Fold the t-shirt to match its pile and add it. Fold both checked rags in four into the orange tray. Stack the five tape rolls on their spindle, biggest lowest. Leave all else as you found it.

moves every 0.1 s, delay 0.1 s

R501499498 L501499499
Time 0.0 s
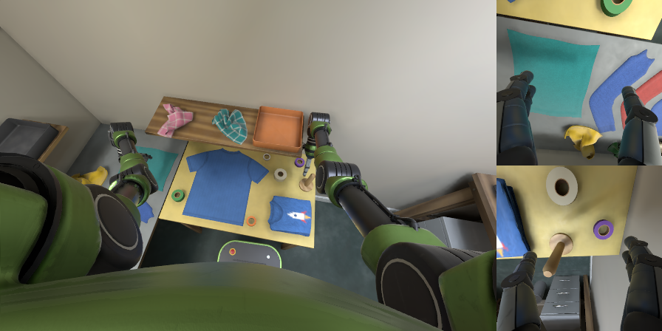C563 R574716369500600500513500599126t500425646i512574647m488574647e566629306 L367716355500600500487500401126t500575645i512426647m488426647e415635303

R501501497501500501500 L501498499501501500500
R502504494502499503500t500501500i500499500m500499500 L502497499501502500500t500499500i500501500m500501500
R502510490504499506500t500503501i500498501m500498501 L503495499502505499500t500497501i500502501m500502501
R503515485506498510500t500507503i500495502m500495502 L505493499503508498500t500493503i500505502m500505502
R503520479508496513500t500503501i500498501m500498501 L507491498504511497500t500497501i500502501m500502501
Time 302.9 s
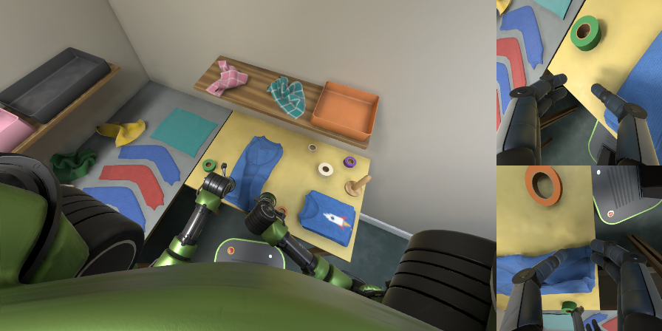C563 R512701304493599511452506412033t500474646i512524647m488525647e572652227 L460700332451581534587544522036t500527646i512474647m488474647e435651231

R489501508496499497500 L514507487496467474500
R489502507496499497500 L517505488496467474500
R488502508496499497500 L520503490495468474500m500501500
R488502507496498497500 L522501492495469474500
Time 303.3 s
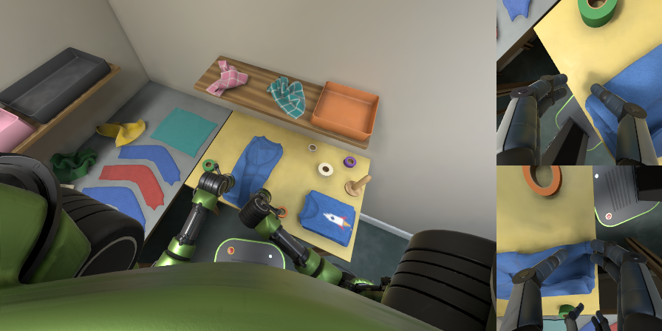C563 R509701306497600506453504412033t500474646i512524647m488525647e566654232 L465703327468594515583520552034t500526646i512475647m488475647e436651230

R488501507496499498500 L522499494495472475500
R490501506496499498500 L520497495495475478500
R492501504 L516496497496481482500
R494501503498499499500 L512497498497486487500
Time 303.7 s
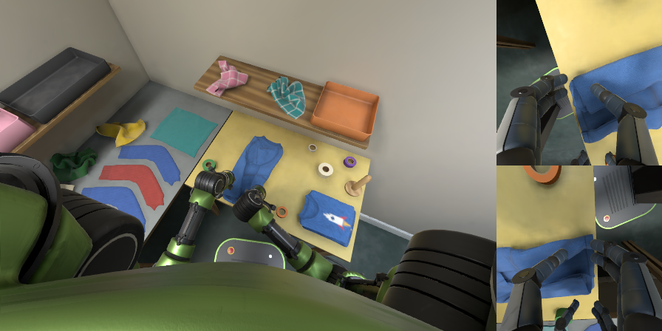C563 R505702308499600501455501411033t500474646i512524647m488525647e562654236 L472703325491600503566504575033t500526646i512475647m488475647e437651229

R496504501 L507501499
R496506501 L504505499
R497509501 L502508499
R497510501 L501510499
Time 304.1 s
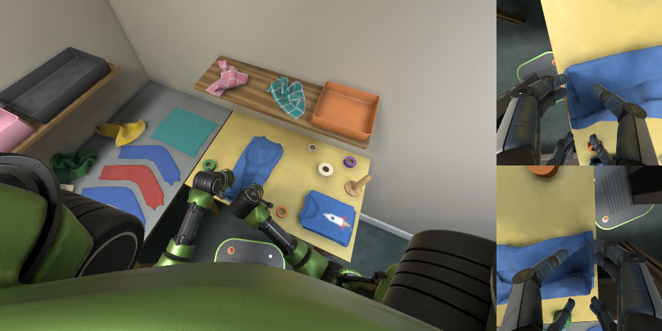C563 R503704309500600500455500411033t500474646i512524647m488525647e560654237 L475704325500600500559500581033t500526646i512475647m488475647e438651229

R498510500 L500510499
R498509500 L500510499
R498507500
hold
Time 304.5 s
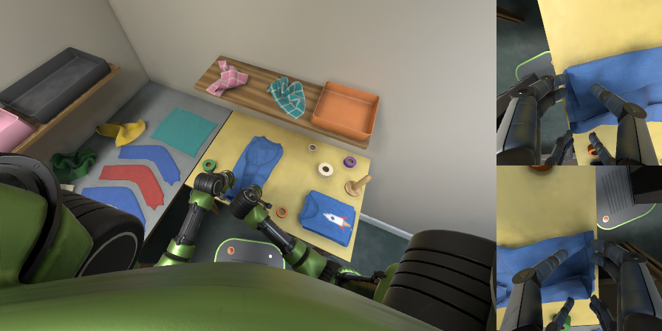C563 R503707309500600500455500411033t500474646i512524647m488525647e560654237 L475707325500600500559500581033t500526646i512475647m488475647e438651228

L500501500
hold
hold
hold
R501503499 L500503499
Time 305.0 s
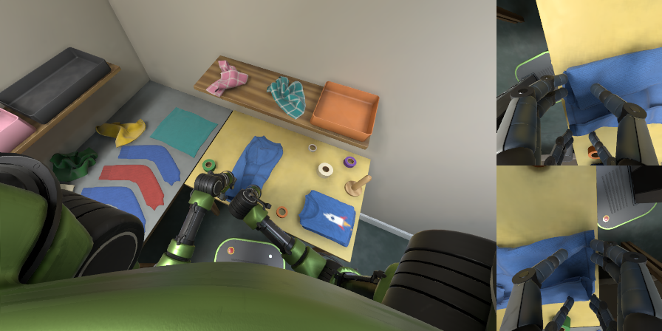C563 R502707310500600500455500411033t500474646i512524647m488525647e560654237 L475707325500600500559500581033t500526646i512475647m488475647e438651229

R501507499 L501507499
R502511499500501499500 L501511500500499500500
R502512499 L501512500
R501512499 L501512500
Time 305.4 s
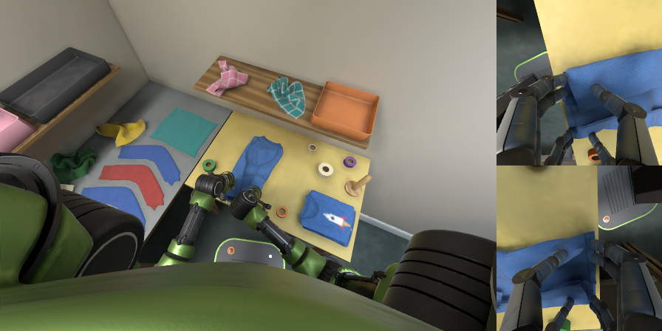C563 R503710310501600500455500411033t500474646i512524647m488525647e560654237 L475710325500600500558500581033t500526646i512475647m488475647e438651229

R501512499 L501512500
hold
hold
hold
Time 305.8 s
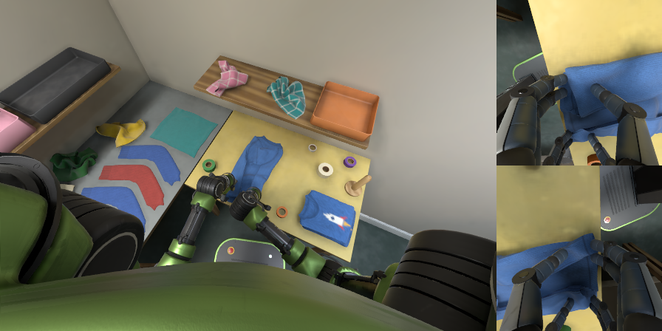C563 R503713309501600500455500411033t500474646i512524647m488525647e560654237 L475713325500600500558500581033t500526646i512475647m488475647e438651229

R500501500
Li500501500
hold
L500501499
R500501499
R500502499 L500502499
Lt500501500
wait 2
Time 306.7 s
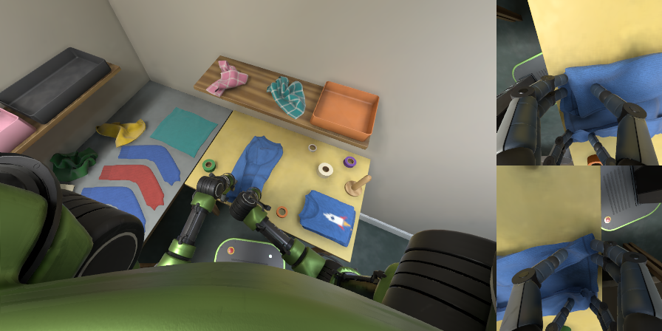C563 R503714310501600500454501411033t500474646i512524647m488525647e560655238 L475714325500600500558500581033t500526645i512475646m488475646e438651229

R500502499 L500502500
hold
Rt500501500i500498500m500499500 Lt500499500i500501500m500501500
R501502500t500506499i500495499m500495499 L501502500t500492498i500506499m500506499
Rt500512496i500490497m500491497 L501502501t500485495i500511497m500511497
R501503501t500519493i500485495m500485495 L502502501t500478491i500517494m500517494
Rt500521491i500483494m500483494 L502501502t500480492i500516495m500516495
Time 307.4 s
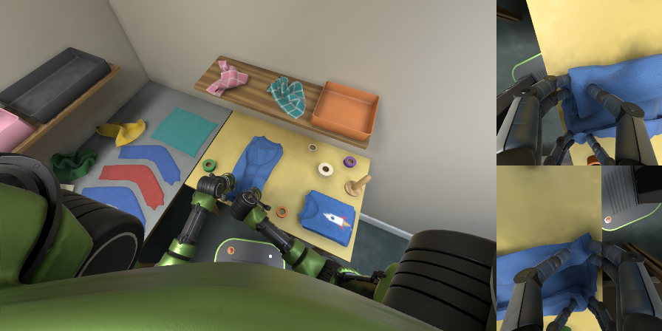C563 R503714310501600500455501411009t500487641i512514644m488514644e560655238 L476714326500600500558500581006t500510640i512487643m488487643e438651230

Rt500516494 Lt500487495i500512496m500512496
R501500500i500490497m500490497 L502501502t500492498i500510498m500510498
R501501501t500508498i500491498m500492499
R501502501t500510497i500489497m500491498 L502502502t500491497i500511497m500510497
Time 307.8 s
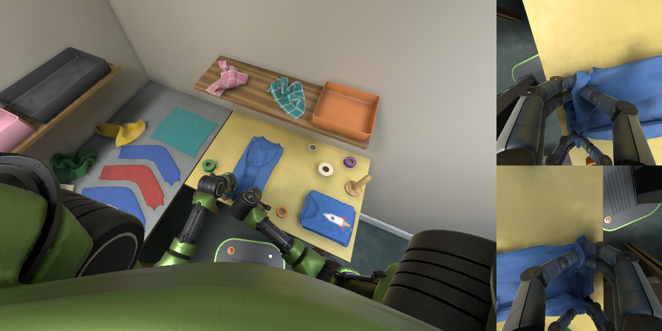C563 R503714310501600500455500411001t500492640i512511644m488510643e560654238 L476714326500600500558500581001t500507640i512489644m488489644e438651231

R501503501t500511496m500490497 L502502502t500490496m500511496
R501503501t500512495i500488496m500489496 L502502502t500489496i500512496m500512496
Rt500513494i500487495 L502502502t500488495
R501503501 L502502502
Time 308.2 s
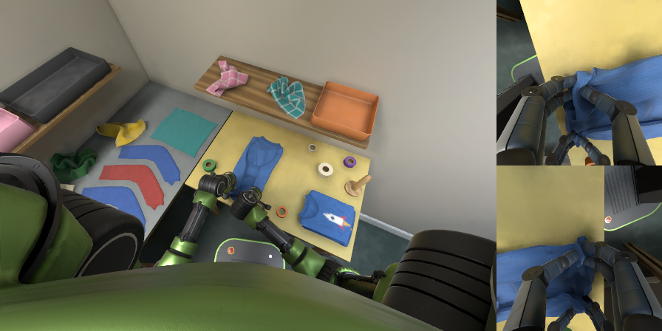C563 R503715311501600500455500411001t500492641i512511644m488510644e559655238 L477714327500600500558500581001t500507641i512489644m488489644e438651232

R502503501m500488495 L502502502i500513495m500513495
R502502502 L503502503
hold
L502502503
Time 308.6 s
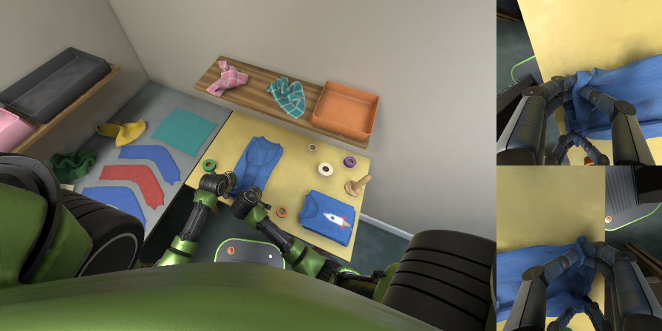C563 R504715311501600500454500411001t500492641i512511644m488509644e559655238 L477714328500600500558500581000t500507641i512490645m488490644e438652233

R501503501 Lt500487494
L501501501
hold
L501502500
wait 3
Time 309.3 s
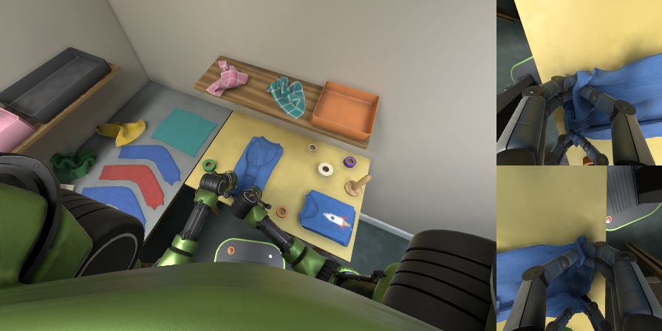C563 R504715311501600500454500411001t500492641i512511644m488509644e559655238 L477714328500600500558500581000t500507641i512490645m488489645e439652233

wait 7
R501499501500500501500 L500499501499500499500
R500495501 L500496501499501499500
R500489503500500502500 L499489503
R500482505499500502500i500487495 L499483505498502500500i500514494m500514494
R500475508499500503500i500487495 L499476508498502500500
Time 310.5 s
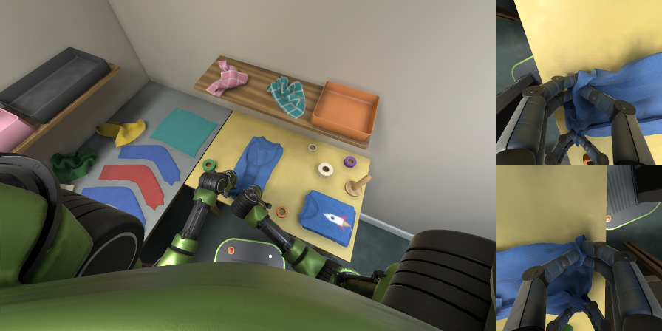C563 R504712312499600500455499411000t500492641i512509644m488509644e559655238 L477711329501600499559501581000t500507641i512490645m488490645e439652233

R501471510499500503500 L501472511497502500500
R503470515t500514493m500488495 L503470515497502499500
R505471518500501502500 L504471517497502499500
R507473521499501502500 L505472520498502500500
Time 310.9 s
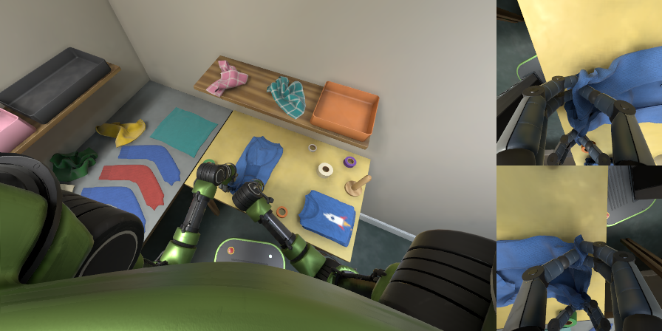C563 R504703316496600499454497411000t500492641i512509645m488509644e557655239 L478703333501600496561503579000t500507641i512490645m488490645e442653239

R508474523499501502500 L506474521498502500500
R509475524 L507475522498502500500
R509476524500501502500 L508476523
R510477524501501501500 L509477523499501499500
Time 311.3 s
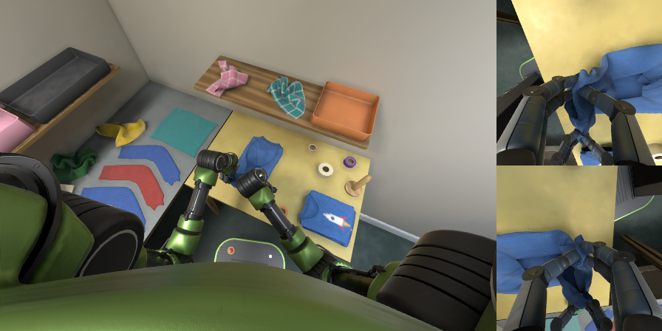C563 R507695324494600498454495412000t500492641i512509645m488509644e554655243 L480695340501600494563504578000t500507641i512490645m488490645e445654248

R510477525503501500500 L510477524500501498500
R511479525 L511478524501501498500
R512480526504501499500 L511479525502502497500
R513481526504501499500 L511481525502502497500
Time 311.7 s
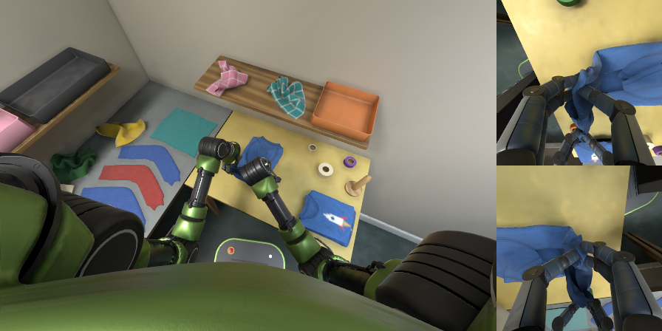C563 R511688329494600500452497412000t500492641i512509645m488509644e552654244 L484688345503600494564503577000t500507641i512490645m488490645e448655255

R513482527504501499500 L511482526503501497500
R513484528504500499500 L512484527503501497500
R513487529504500498500 L512487528503501497500
R514492530505501498500 L513491528504501497500
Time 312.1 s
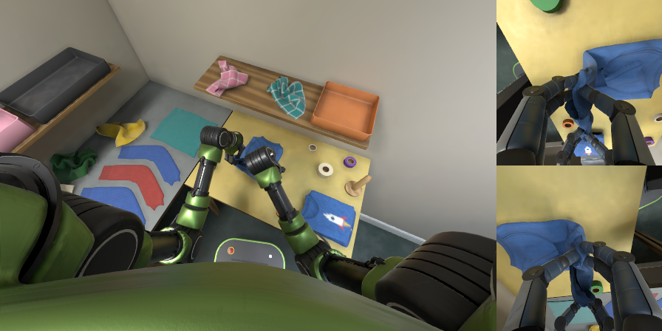C563 R515683339495600504452501412000t500492641i512509645m488509644e550654249 L488683354507600497565498576000t500507641i512490645m488490645e450654264

R514497530506501497500 L513496529504501496500
R515502529507501497500 L514502528506500495500
R515507528507501496500 L514507527506500494500
R515511527508501496500 L514511526507499494500
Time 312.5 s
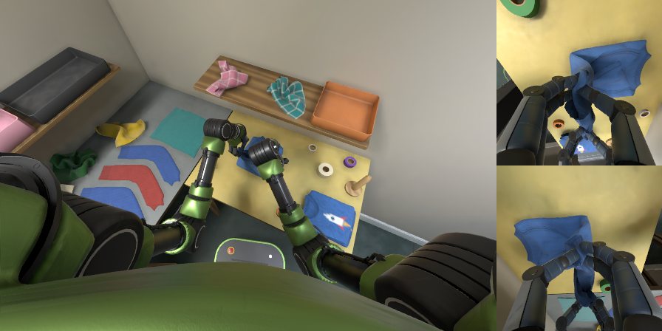C563 R520683348498599511451508413000t500492641i512509644m488509644e549653252 L492683364511599502565491575000t500507641i512490645m488490645e452653269

R515515526508501496500 L514514525507499494500
R515518524508501495500 L514517524507499494500
R514519524508501495500 L514519523507499494500
R514520523507500496500 L514520522506499495500
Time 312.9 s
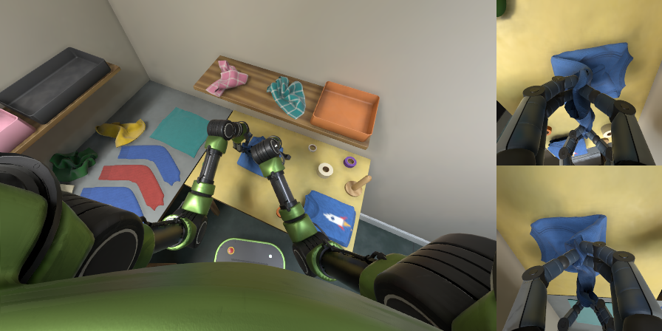C563 R525688357503598519451518415000t500492641i512509644m488509644e549653254 L497688372518598509564482575000t500507641i512491645m488490645e453652272

R514520523506500497500 L514520522505498496500
R514521522 L514521522504498497500
R513523522503500499500 L514522522503498498500
R513524521503500499500 L513524521503498499500
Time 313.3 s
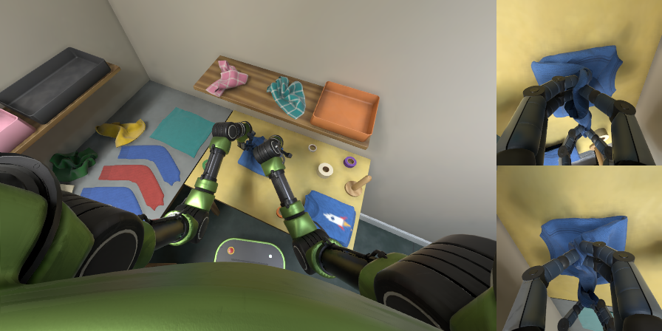C563 R529695365506597524451523416000t500492641i512509644m488509644e549652257 L502695380521597513562476575000t500507641i512491645m488490645e454651276

R513525520 L513524521502498499500
R513524520500500500500 L513524520501498500500
R513523521498500500500 L513523520499498502500
R512521520496500501500 L512521519498498503500
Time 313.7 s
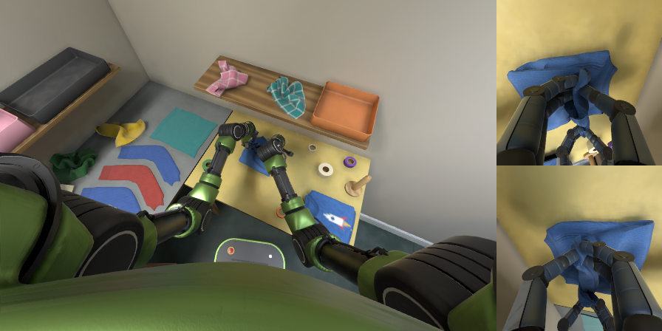C563 R533703372506597524451524416000t500492641i512508644m488509644e548651261 L506703387521597514560476576000t500507641i512491645m488490645e457649283

R511518518495501502500 L511518517497498504500
R509513513496500502500 L509513513497498504500
R507509509497500501500 L507509509498499504500
R504505505498500501500 L504504505
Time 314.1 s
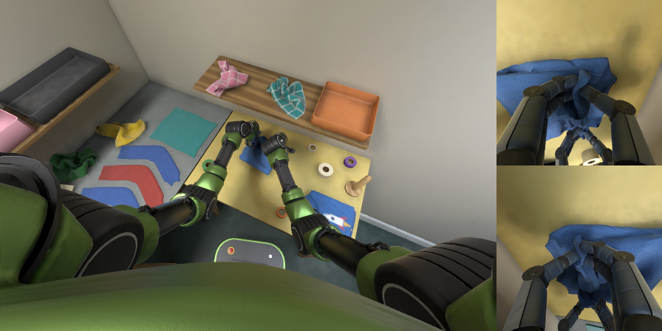C563 R536709377505598519451519415000t500492641i512509644m488509644e548649268 L509708392516598511559481578000t500507641i512491645m488490645e461645290

hold
hold
hold
R500499499 L500500499
hold
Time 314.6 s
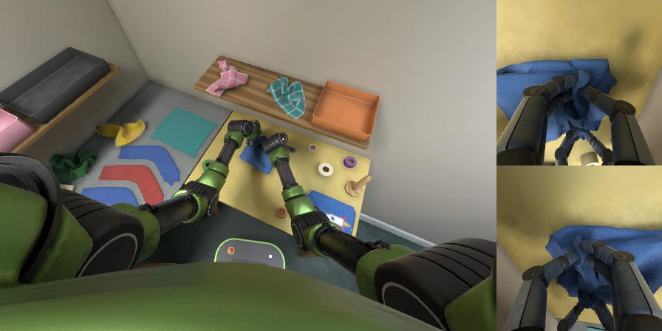C563 R537709378504598518450517415000t500492642i512509644m488509644e548649269 L509709392515598511560482578000t500507641i512491645m488490645e461644292

R500499500t500513494i500489495m500489496 Lt500488495i500512495m500512495
R501499501t500512495i500490496m500490496 L501500500t500489496i500511496m500511496
Rt500510496i500491497m500492497 L501500502499500500500t500491496i500509496m500510496
R502499502t500503499i500497499m500498499 L502499503t500498500i500503499m500504499
R502499502t500491502i500507501m500507501 L502499503t500510503i500494501m500494501
R502499503t500488503i500510501m500510502 L502499502t500513504i500491502m500491502
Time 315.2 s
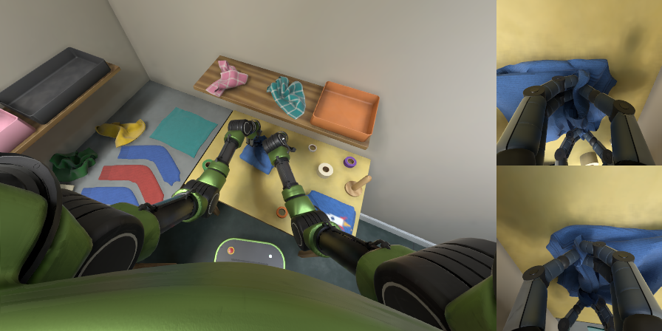C563 R537709378504598518450517415001t500492642i512509645m488509645e548648270 L510709393515598510560483578001t500508642i512490645m488490645e462643293

R502499502t500484503i500514501m500513502 L502499502t500516503i500487501m500487501
R502499502i500511501m500511501 L502499502t500512502m500489501
R502499502t500492501i500508501m500509501 L502499502t500507500i500493500m500490500
R502499502t500495500i500506500m500506500 L502499502t500506500i500494500m500493500
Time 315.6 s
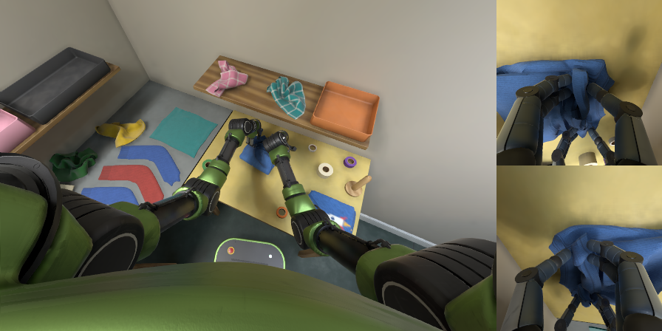C563 R538709379504598518450517415028t500476645i512522646m488522646e548648271 L510709394515598510560483578028t500524646i512478646m488478646e462643294

R502499502t500493500i500507500m500508500 L502499502t500506500i500493500m500492500
R501499502i500506500 L501499502t500506500i500493500m500492500
R501498502t500493500i500507500m500507500 L501499502t500507500i500492500m500490500
R501498502t500494500i500506500m500506500 L501499502t500506500i500493500m500490500
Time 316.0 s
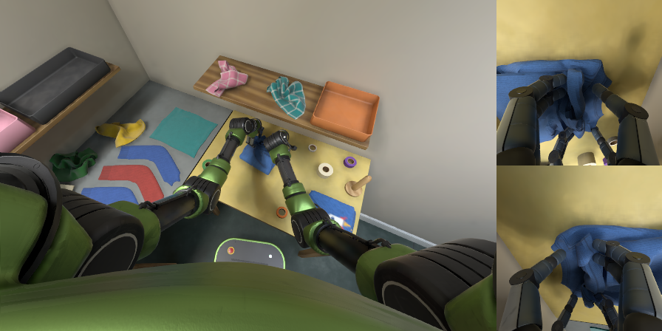C563 R538709380504598518450517415042t500469645i512529646m488529646e548648272 L511709395515598510560483578042t500530646i512471646m488470646e463642295

R502498502t500493500i500508500m500508500 L502499502t500507500i500493500m500489500
R502499503t500494500 L502499502t500506500i500494500m500490500
R502498502500500499500 L502498502501499500500
R501498502501500499500 Lm500497500
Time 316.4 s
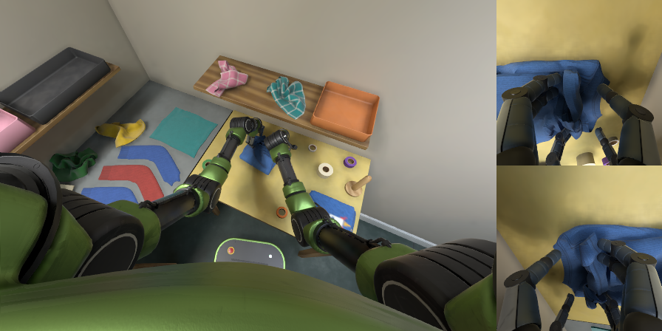C563 R539709381504598518450517415057t500462645i512536646m488536646e548647273 L511709396515598510560483578059t500537646i512464646m488459646e463641296

R501496501503500498500 L501496501503500499500m500501500
R501494501505500497500 L501494501504500497500m500503500
R501492501506500496500t500501500i500499500m500500501 L501492502506501495500t500499500i500501500m500504500
R502490502508500496500m500499500 L501490502507501494500m500501500
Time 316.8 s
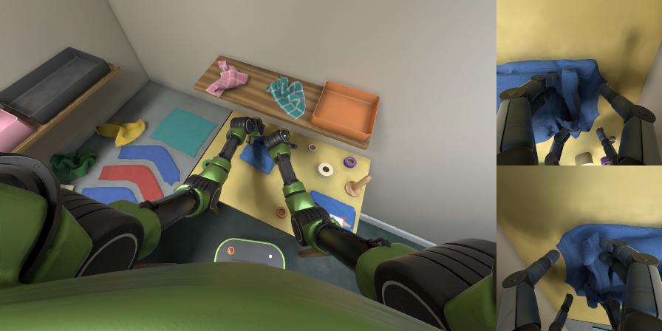C563 R539708382506598521451521416059t500461645i512537646m488537646e548648271 L512708397517598513559480578061t500539646i512463646m488459646e463642295

R502490502509500495500t500502500i500498500m500498500 L502490502508501494500t500495499i500504500m500503500
R502490502509500495500t500506499i500496499m500495499 L502489502509501493500t500499500i500501500m500503500
R502490503509500495500t500502500i500498500m500498500 L502489503508500494500t500497499i500502500
R502489503508500495500t500500501i500500501m500500501 L502490503508500494500t500501500i500499500m500503500
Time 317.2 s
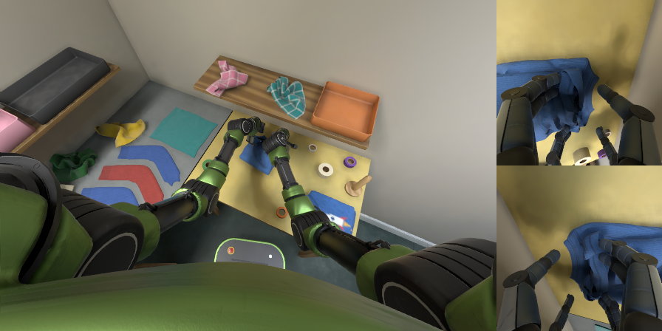C563 R540705383511595530452531418053t500464645i512535646m488535646e548649269 L513705398524595521558469575055t500536645i512465646m488462646e461644291

R502492502507500496500t500498501i500501501m500502501 L501492502506500495500
R501494501505500497500t500499500m500501500 L501494501505500496500
R501496500504500498500 L501496500
R500497500
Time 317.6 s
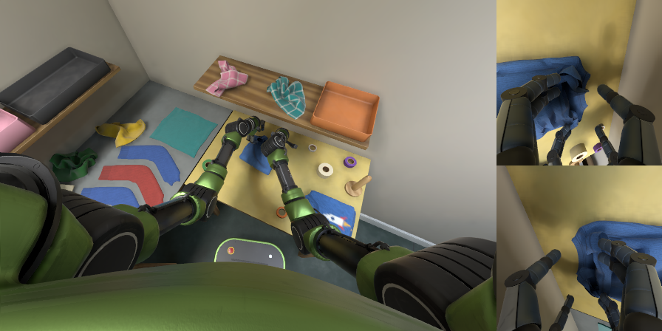C563 R541702384515592536454539421055t500463646i512536647m488536647e548649267 L513702399528592527556461573055t500536645i512464646m488464646e460646290

L500498500
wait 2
L500499499
hold
R500498498 L500499498
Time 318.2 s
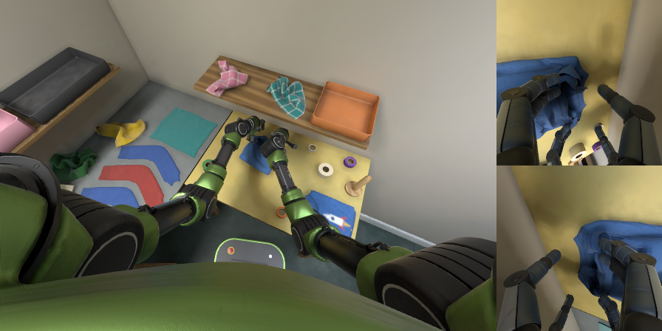C563 R541702385516591538454541421055t500463645i512536647m488536647e548650267 L513702399529592528556460572055t500536645i512464646m488464646e460646289

hold
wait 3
L500498498
R499499497 L499498497
R498498495499500500500t500498500i500502500m500502500 L498497496t500502500i500499500m500499500
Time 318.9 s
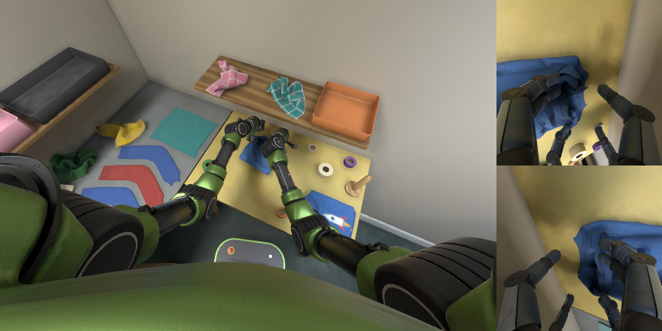C563 R541702384516591538454541421055t500463645i512536647m488536647e548650266 L513702399529592528556460572055t500536645i512464646m488464646e460646289

R496498494 L497497495
R496498493 L497497494500499500500
R496499493t500497500i500503500m500503500 L497497494t500503500i500497500m500497500
R496499493499500501500 L497497493500498501500
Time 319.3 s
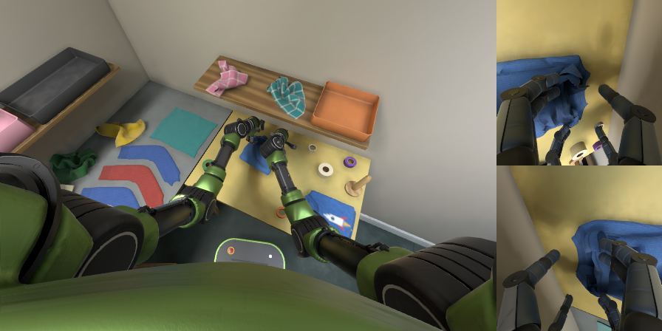C563 R539701383516592537454540421058t500462645i512537647m488537647e548650265 L512701398529592528556460573058t500538645i512464646m488463646e459647287

R495498493 L497498493
R495498493499500501500 L497499493499498501500
R495498493 L497498494
R495499493498500501500t500498500i500502500m500502500 L498498494499498501500t500502500i500498500m500498500
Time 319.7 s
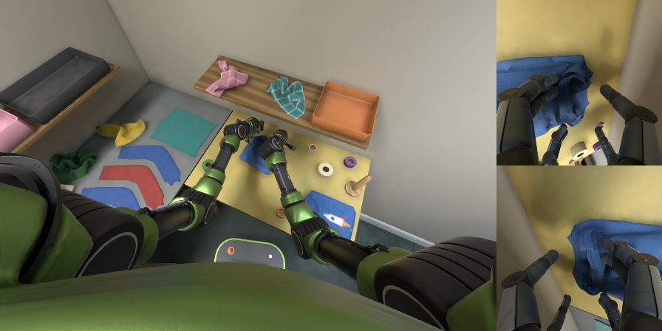C563 R538701381515592536454539420062t500460645i512539647m488539647e548650264 L511701396527592528555461574062t500540645i512461646m488461646e459648285

R496500495497500502500 L499500495497499502500
R497502497495500503500t500497500i500503500m500503500 L500502496496499503500t500503500i500497500m500497500
R498504500495500503500 L500504498495499503500
R499505501495500503500 L501506499496499503500
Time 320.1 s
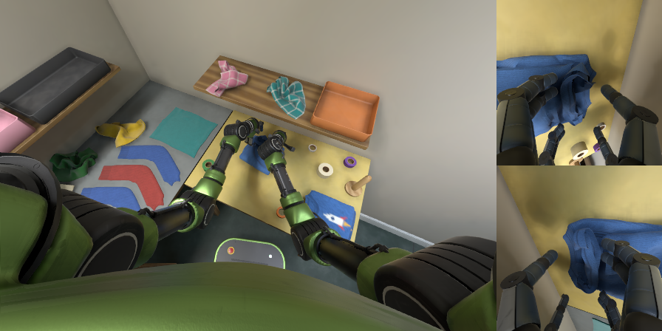C563 R537701379513594533453535419066t500458645i512541647m488541647e547650265 L511701395525593526555464576066t500542645i512459646m488459646e459647286

R499506501496500502500 L501506500496500503500
R500507500496500502500 L501506499497500503500
R500507500496500502500i500501500m500501500 L501506499497500503500i500499500m500499500
R500506500497500502500 L501506498497500502500
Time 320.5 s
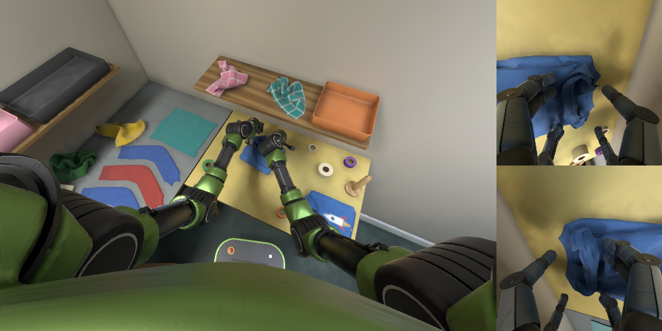C563 R536704380511595528452530417068t500457645i512542647m488542647e547649267 L511703395522595522555470578068t500543645i512458646m488458646e460646288

R500506500497500502500 L501507499497500502500
R501507500498500502500 L501506499497500502500
R501506500498500502500 L501506499
R501506500498500501500 L501505499498500502500
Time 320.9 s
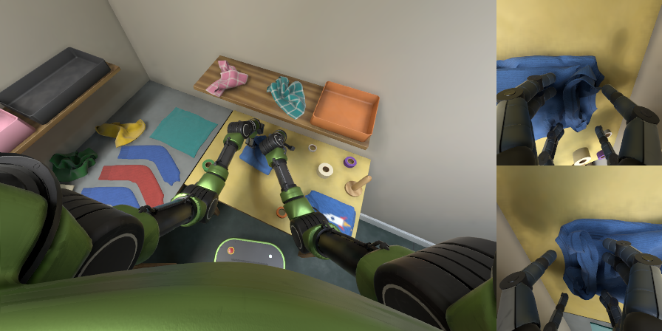C563 R536706380509596525451526417068t500457645i512542647m488543647e547649269 L511706394520596518556474579068t500543645i512458646m488458646e461645290

R500503501 L501504500
R500501502t500501500m500499500 L501502501t500499500i500501500m500501500
R501500503i500499500 L502500503
R503500504t500502500i500497500m500497500 L502499504
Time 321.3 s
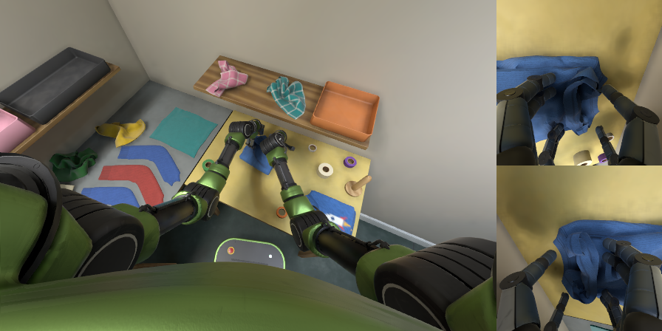C563 R537707381508597523451524416068t500457645i512542647m488542647e547648270 L512707395518597517556476579068t500543645i512458646m488458646e462645291

R504500505t500505500m500497500 L503500505t500495500i500504500m500504500
R504500505499500501500t500502500i500498500m500498500 L503500505t500498500i500502500m500502500
R504500505t500506500i500496500m500496500 L504500506t500494500i500505500m500504500
R504500505t500502500i500498500m500498500 L504499506t500497500i500502500m500502500
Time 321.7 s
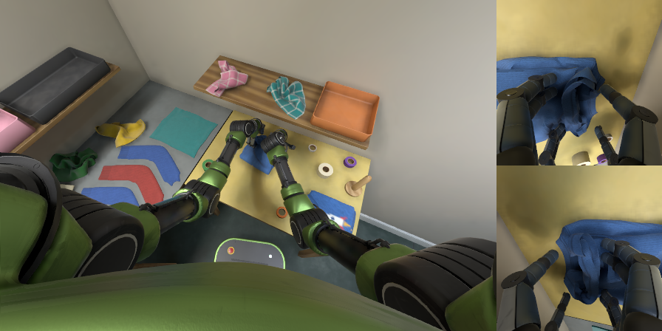C563 R538708382508597523451524416063t500460645i512540647m488540647e547648272 L512708397518597517556476579063t500540645i512460646m488460646e463643293

R504500506 L504500506t500498500
R504500506i500498500m500498500 L504500506499500500500t500497500i500503500m500503500
R504500506 L504500505t500501500i500502500m500502500
R504500506t500501500i500499500m500499500 L504499506t500499500i500501500m500501500
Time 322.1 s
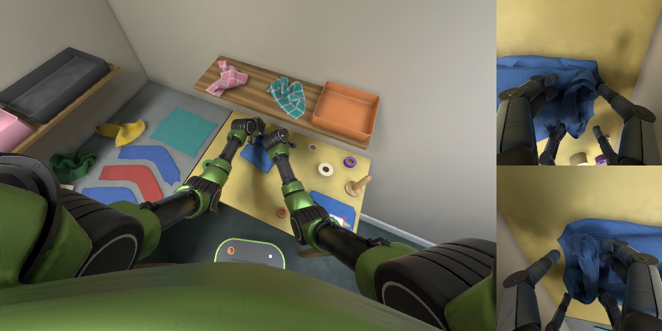C563 R539708385507597522451523416058t500462645i512538647m488538647e547647274 L514708399518597516556476579057t500537645i512462646m488462646e464641296

R504500506t500506499i500496499m500496499 L504500505t500495500i500503500m500503500
R504500506t500501500i500499500m500499500 L504500506t500499500i500501500m500501500
R504500506t500507499i500494499m500494499 L504500506t500494500i500505500m500505500
R504500505t500503500i500498500m500498500 L504499506t500498500i500502500m500502500
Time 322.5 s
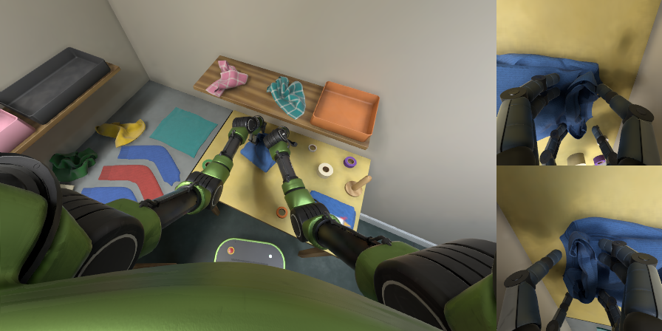C563 R540708387507597522451523416053t500466645i512535647m488535646e547646276 L515708401518597516556476579053t500534645i512464646m488464646e465639299

R505500505t500501500i500497500m500497500 L503500505t500491498i500507499m500507499
R504500505 L504499506500500501500t500485496i500511498m500511498
R504500505t500499500i500500501m500500501 L503500505t500488498i500510499m500510499
R503500505499500500500i500499500m500499500 L503500504t500494500i500506500m500506500
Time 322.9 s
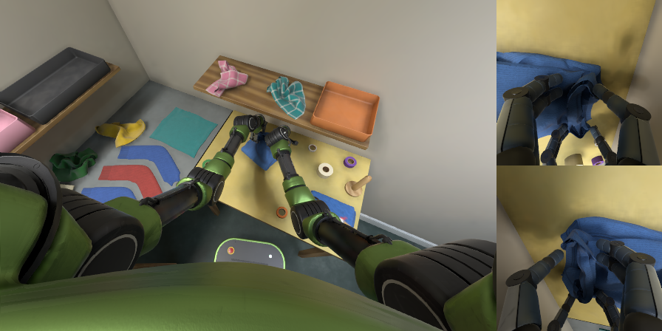C563 R542709389507597522451523416048t500467645i512533646m488533646e547645278 L516708403518597516557477579035t500524643i512472645m488472645e466637302

Rm500499500 L502500502i500503500
R501499502t500500501 Lm500501500
L501499500t500501501i500501500m500501500
Lt500501501i500500501
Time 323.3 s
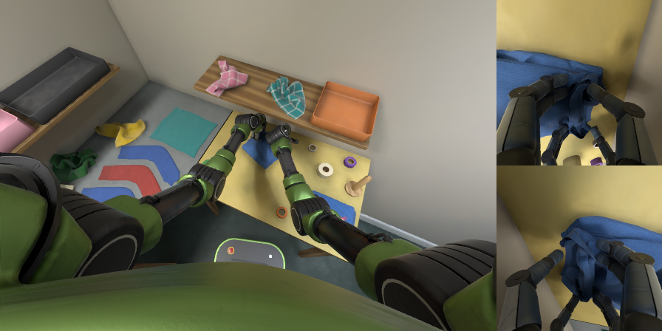C563 R542709390507597521451522416048t500467645i512532647m488533646e547644279 L517709404517597516557477579028t500521644i512475645m488475646e467636303

Lt500502501m500500501
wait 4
R500500499
R500501499 L500500499
hold
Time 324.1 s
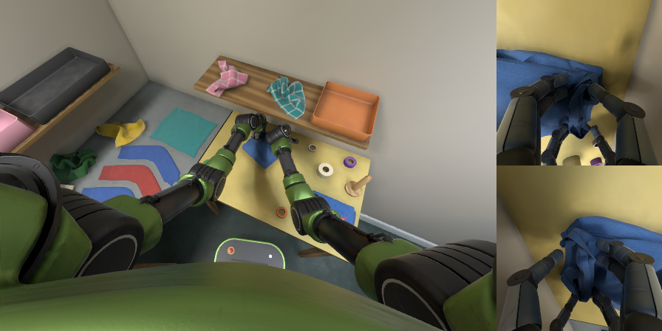C563 R542709390507597521451522416048t500467646i512532646m488532646e547644279 L517709404517597516557477579030t500523645i512475646m488475647e467636303

R500501499 L500501498
R499501497 L499500497
R499500495 L498500495
R497500491 L497499491
